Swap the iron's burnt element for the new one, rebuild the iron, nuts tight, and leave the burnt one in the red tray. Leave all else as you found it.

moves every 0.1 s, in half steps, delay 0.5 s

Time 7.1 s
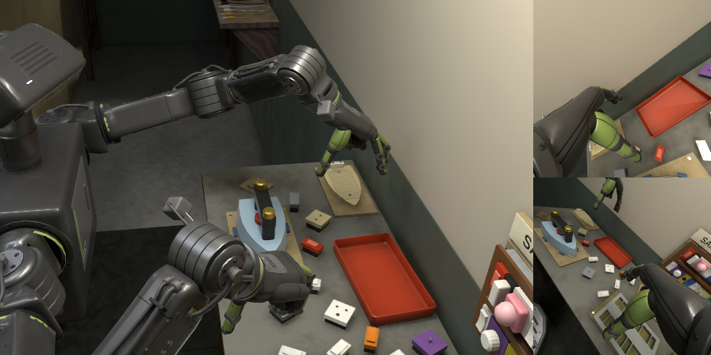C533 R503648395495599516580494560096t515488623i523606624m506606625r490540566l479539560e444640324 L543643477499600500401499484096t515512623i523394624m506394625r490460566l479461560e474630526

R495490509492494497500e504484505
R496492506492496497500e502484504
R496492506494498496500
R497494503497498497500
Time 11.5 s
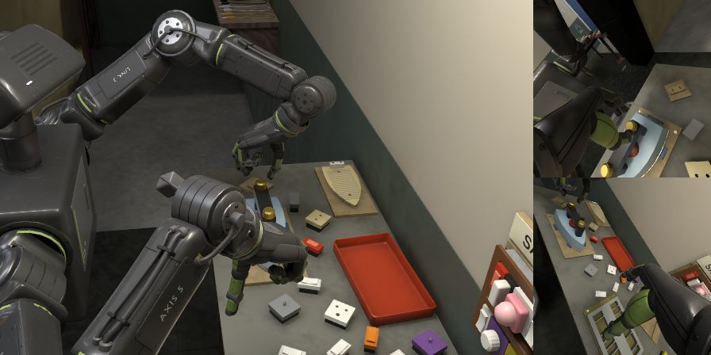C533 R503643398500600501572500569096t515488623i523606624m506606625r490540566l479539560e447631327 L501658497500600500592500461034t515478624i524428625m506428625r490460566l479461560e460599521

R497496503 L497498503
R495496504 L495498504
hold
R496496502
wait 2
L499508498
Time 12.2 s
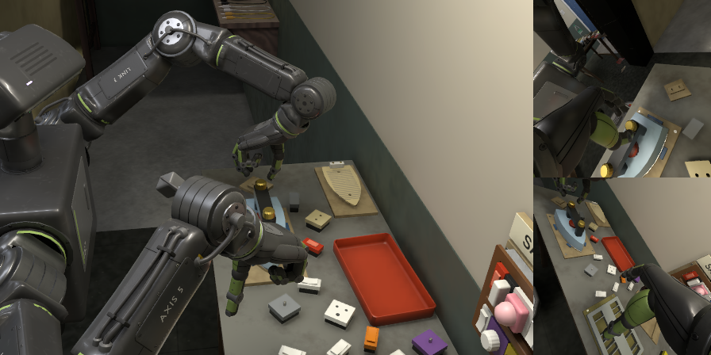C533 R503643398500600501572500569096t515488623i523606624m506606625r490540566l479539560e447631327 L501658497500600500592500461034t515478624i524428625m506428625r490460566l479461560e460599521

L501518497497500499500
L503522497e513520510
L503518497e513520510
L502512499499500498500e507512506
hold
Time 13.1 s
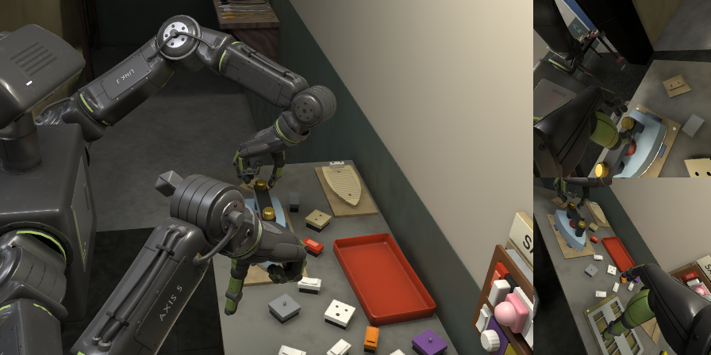C533 R503643398500600501572500569096t515488623i523606624m506606625r490540566l479539560e447631327 L502663496501600499592499461034t515478624i524428625m506428625r490460566l479461560e462602523

L498500501500494500500t500496500i500504500m500504500e507514510
L499498503500494500500t500497500i500504500m500504500e505512511
L497498503500494500500t500497500i500504500m500504500e504510509
L497500503500494500500t500497500i500505500m500504500e504510509
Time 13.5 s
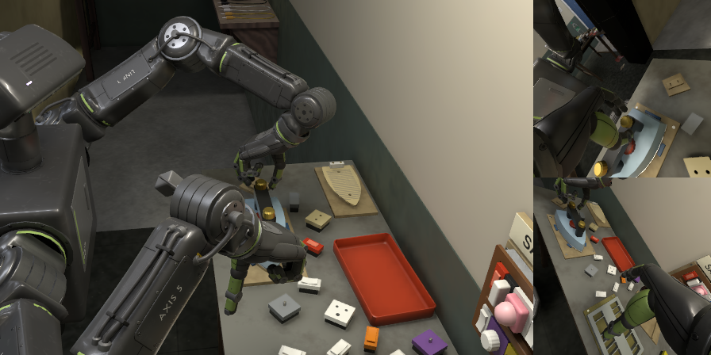C533 R502643398500600501572500569096t515488623i523606624m506606625r490540566l479539560e447631327 L502663496501600499592498462033t515477624i524429625m506429625r490460566l479461560e462602523

L498498501500494500500t500497500i500505500m500504500e503510507
L498498501500492500500t500502500i500505500m500504500e503510507
L498498501500484500500t500501500i500501500m501500500e503512512
L498498501499472498500t500493499i499503499m500502499r500500499l500500499e504518520
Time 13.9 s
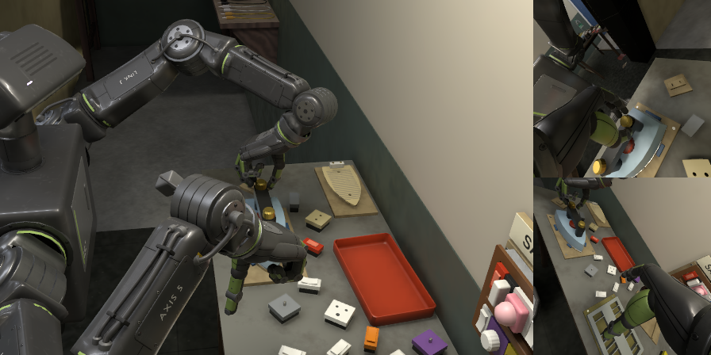C533 R502643398500600501572500569096t515488623i523606624m506606625r490540566l479539560e447631327 L502664496501600499594499466023t515473624i524435625m506435625r490460566l479461560e464605526

L499498503499448498500t501485496i499506497m500505497r500500497l500500497e502524534
L498500501500426500500t501482495i499509497m499508497l501500497
L498498501500418500500t502484495r500500497
L496498502500420500500t502484495i498509497m500508497r500500497l501499497e482514554
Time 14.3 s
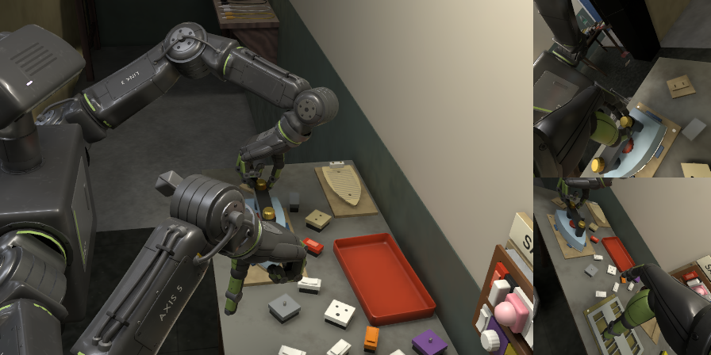C533 R502643398500600501572499569096t515488623i523606624m506606625r490540566l479539560e447631327 L501663496501600499596499474020t515473624i524438626m506438625r490460566l479461560e464607528

L496498502500438500500m500508497
L498498501498460501500t503484495i498509497r500500497l500500498e490518537
L498498501498480501500r500500497l500500498
hold
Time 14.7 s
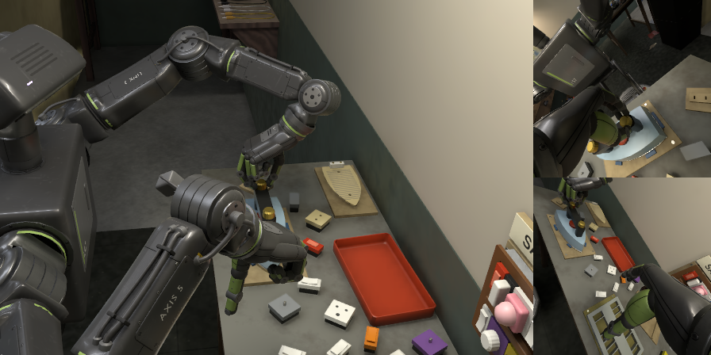C533 R503643399500600501572500569096t515488623i523606624m506606625r490540566l479539560e447631327 L502664496501600499597499522015t515469624i524439625m506438625r490460563l479461557e463611536

Lr500499497l500499498
hold
L498498501500498500500
L498498501500488500500t502484495m500507497r499499499l500499499e495510513
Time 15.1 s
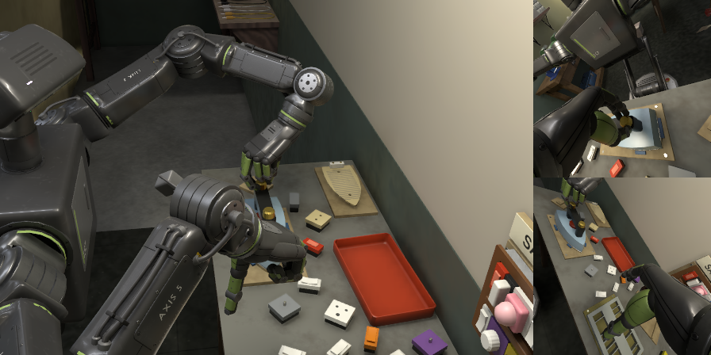C533 R502643398500600501572499569096t515488623i523606624m506606625r490540566l479539560e447631327 L502663496501600499585500553015t515469624i524439625m506439625r490460560l479460554e461614543

L496498502500474500500
L496498502500450500500t501485496i498508498m500506498r500499499l500499499e479522546
L496498502502430499500r500498499e468538566
L496498502500414500500e456538574
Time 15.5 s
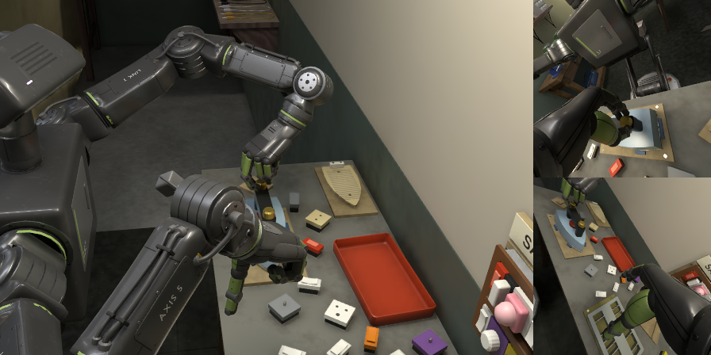C533 R503643398500600501572500569096t515488623i523606624m506606625r490540566l479539560e447631327 L502663496501600499584500554015t515469624i524439625m506439625r490459557l479459552e461614544

L498498501500404500500
L498498501500402500500
L498498501500402500500e429476547
L498498501500402500500
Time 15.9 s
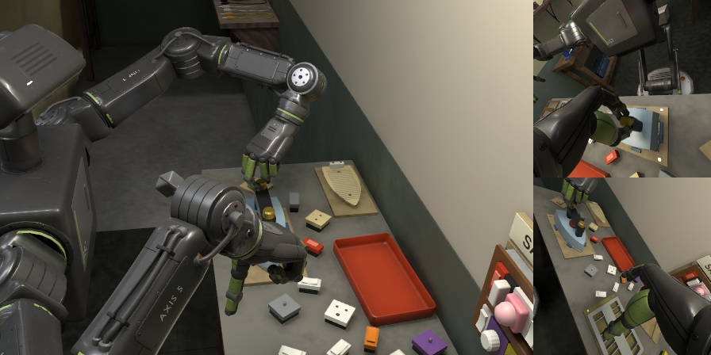C533 R503643398500600501572500569096t515488623i523606624m506606625r490540566l479539560e447631327 L502663496501600499566500575015t515469624i524439625m507439625r490458556l478458551e458617550

L498498501499402498500e435454520
L498498501497410499500
L497498499498414501500e456432484
L497498499498418501500t503486495
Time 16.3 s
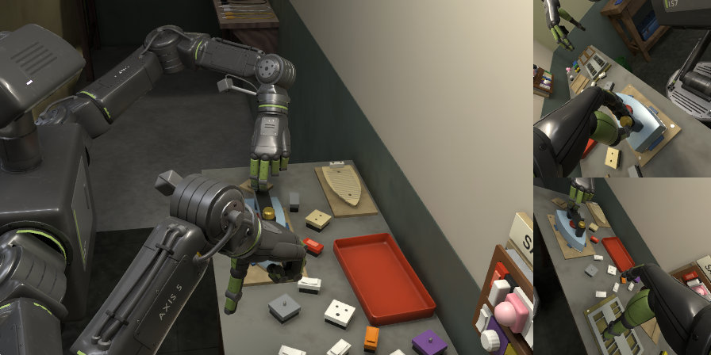C533 R502643399500600501572500569096t515488623i523606624m506606625r490540566l479539560e447631327 L502663497501600500491500600016t515469624i523439625m507439625r490457556l478458551e443619567

L499498498500420500500e474412446
L498498501501420502500
L498498501501420502500e502442440
L500498500503420501500e526478460
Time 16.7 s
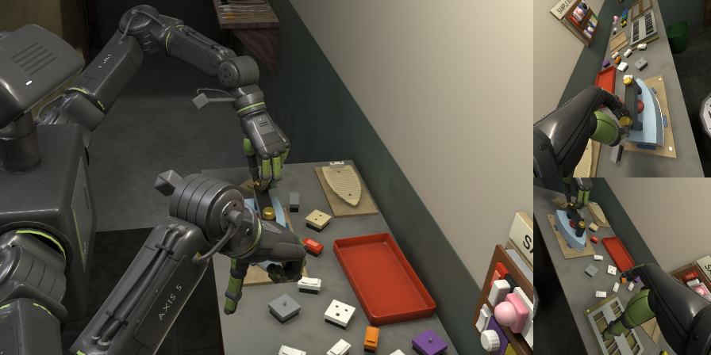C533 R502643399500600501572500569096t515488623i523606624m506606625r490540566l479539560e447631327 L502663497501600500435501576015t514469624i523439625m507438625r490457556l478458551e433612569

L500498500502416499500e546498467
L500498500502406499500e559500455
L502498499501400502500
L502498499501400502500
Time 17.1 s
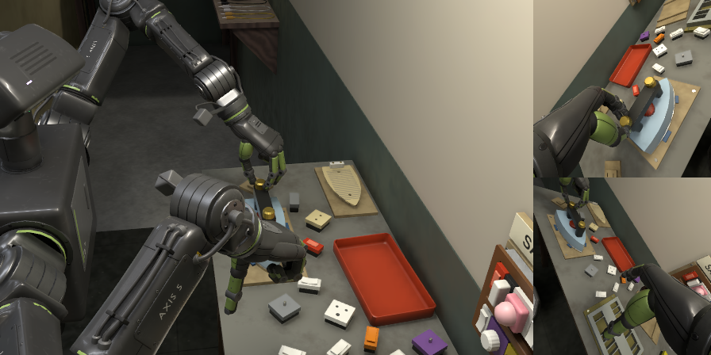C533 R502643398500600501572500569096t515488623i523606624m506606625r490540566l479539560e447631327 L502663497501600499402501519015t515469624i523439626m507438625r490457556l478458551e427592556

L500498500501400502500
L500498500501400502500
L502498499500400500500e559518439
L502498499500400500500e562536457
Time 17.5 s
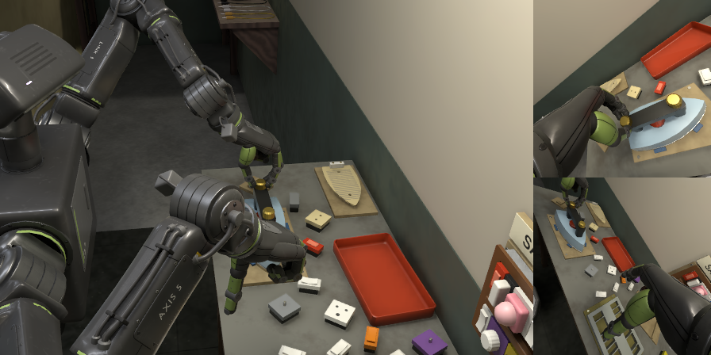C533 R502643399500600500572500569096t515488623i523606624m506606625r490540566l479539560e447631327 L502663497501600499412501453016t515470624i523439625m507439625r490457556l478458551e438590546

L500498500499400503500
L498498501499400503500
L498498501499406503500
L498498501499414503500
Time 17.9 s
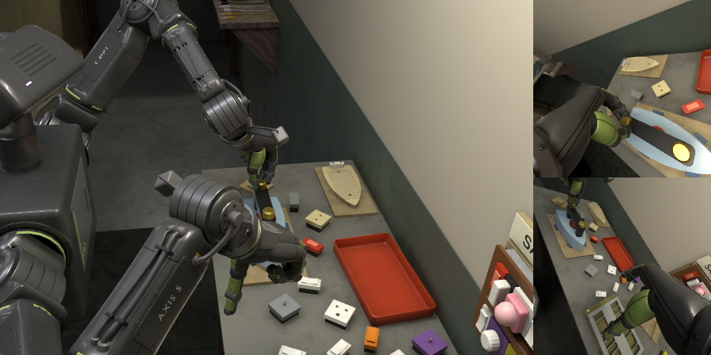C533 R502643398500600501572499569096t515488623i523606624m506606625r490540566l479539560e447631327 L502663496502600499459500409016t515470624i523439625m507439625r490457556l478458551e445587532

L498498501499432503500
L498498501499454503500e507500475
L498498501499474503500e496488471
hold
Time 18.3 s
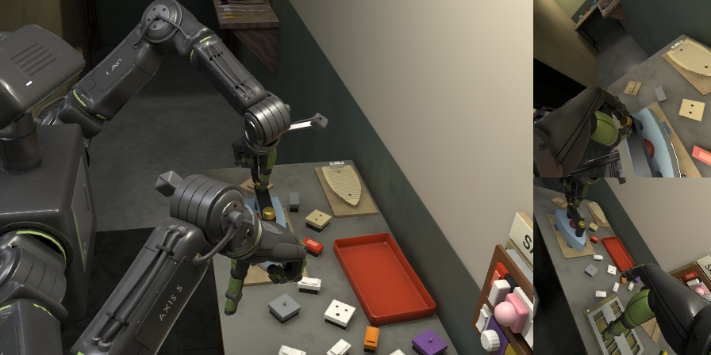C533 R502643398500600501572499569096t515488623i523606624m506606625r490540566l479539560e447631327 L502663496502600499539498408016t515470624i523439625m507439625r490457556l478458551e457595522

L497498499498498501500
hold
hold
hold
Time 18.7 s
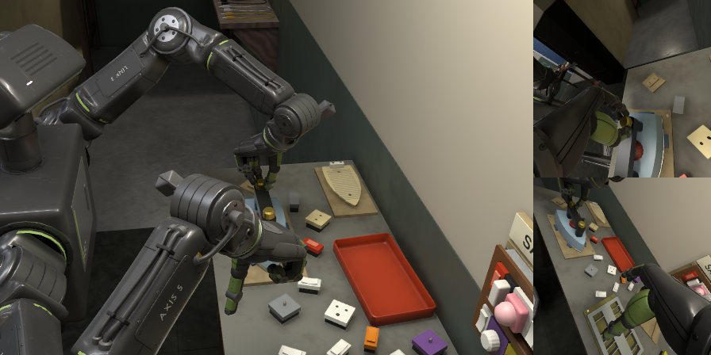C533 R502643398500600501572500569096t515488623i523606624m506606625r490540566l479539560e447631327 L502663496501600500570499429016t515470624i523439625m507439625r490457556l478458551e459596517

hold
L497498499
hold
hold
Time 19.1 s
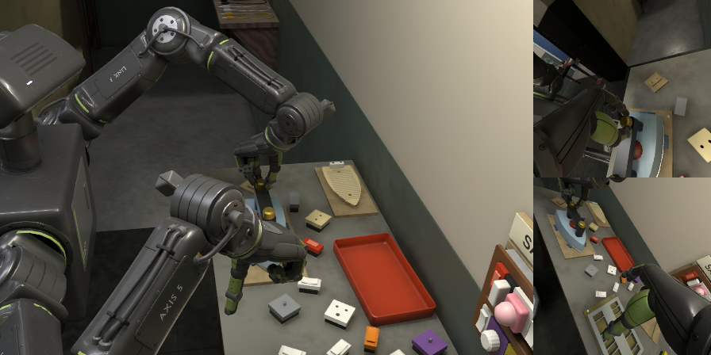C533 R502643399500600501572500569096t515488623i523606624m506606625r490540566l479539560e447631327 L502663496501600499571499429016t515470624i523439625m507439625r490457556l478458551e459596517

L497490499500510500500t501490497i499505498m499504498
L498484501500522500500t500497499i500502499m500501499
L498482501499540498500t500501500i500499500m500499500
L496484502499558498500t499504500i500498500m501497500
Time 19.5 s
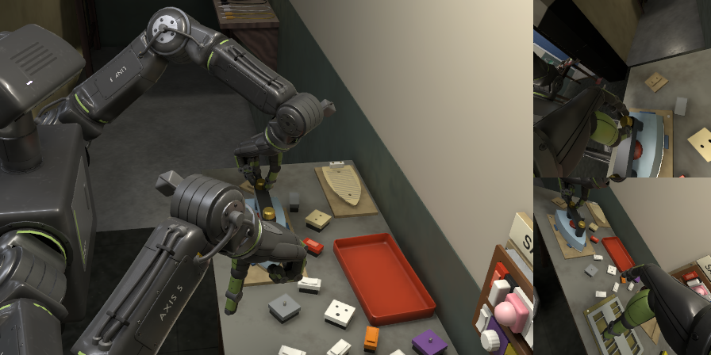C533 R502643398500600501572500569096t515488623i523606624m506606625r490540566l479539560e447631327 L502663496501600499571499429016t516470624i523439626m507439625r490457556l478458551e459596517

L496492502500576500500t500506500i499494500m500494500e472476517
L499498503500590500500t499508501i500490500m500490500r500501502l500500503e468476527
L499498503500596500500i500492500r500502506l501502505
L498498501499598498500m500496500r500502504l501503505e476502570
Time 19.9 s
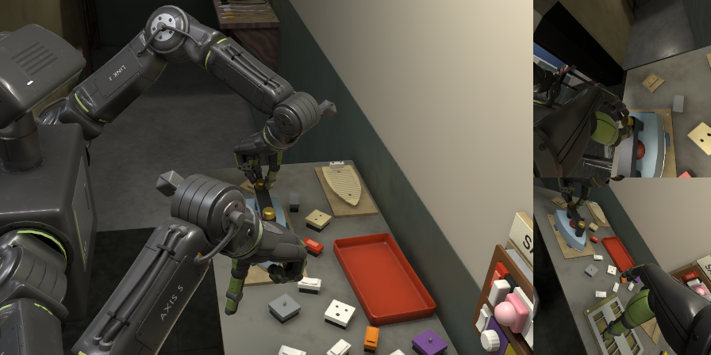C533 R503643398500600501572500569096t515488623i523606624m506606625r490540566l479539560e447631327 L502661496501600499558499418017t516470623i524437626m506437625r490457556l478458551e457594518

L498498501499596498500i500499500r500502506l501502504
L499500503498596501500r500501505l500500503
L498498501500598500500l500500502
L496500502499598498500r500500502l500500502e462526587
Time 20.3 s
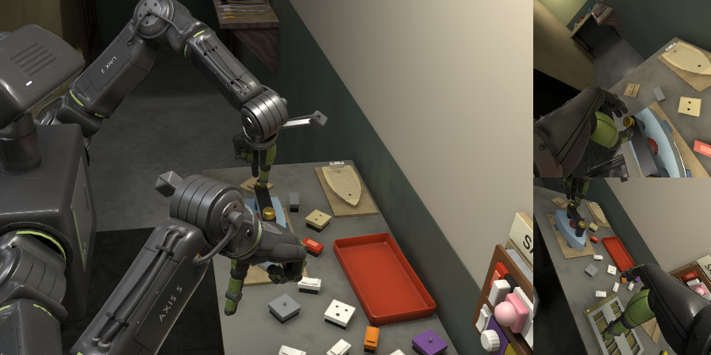C533 R502643398500600501572499569096t515488623i523606624m506606625r490540566l479539560e447631327 L502660496501600499496499400034t515477624i523428626m507429625r490458558l478459554e451589524

L496500502497598499500r500500501
L499498503498596501500
L499500503500596500500e465556579
L499500503499598498500
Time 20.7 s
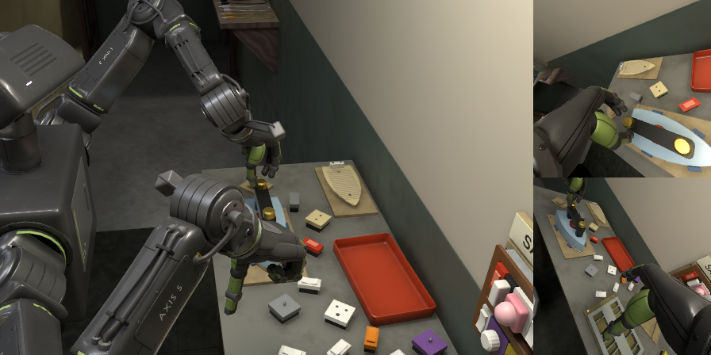C533 R502643398500600501572499569096t515488623i523606624m506606625r490540566l479539560e447631327 L502660496500600499430500429036t515479624i523427626m507428625r490460565l478460558e444593542

L498498501499596498500
L499498503500592500500
L501498502500590500500e514582533
L501500502500592500500e534598522
